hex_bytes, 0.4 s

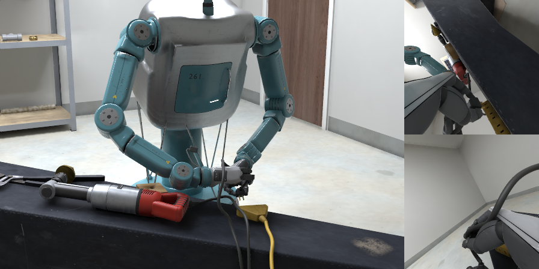R 144 606 1710, 65 26 71, 75 -17 -63, 2, tips 15 36 125, 22 51 125, 5 54 127. L 120 676 1722, 28 29 -91, 95 6 31, 12, tips 15 -28 124, 15 -64 125, 6 -45 63. Camera 1101, 0 27 96, 100 0 0

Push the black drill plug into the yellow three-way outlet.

7DF7F0815800800800FFF80080080080080080080080080081D8118657E27FE7F7FFF800800800800800800800800800
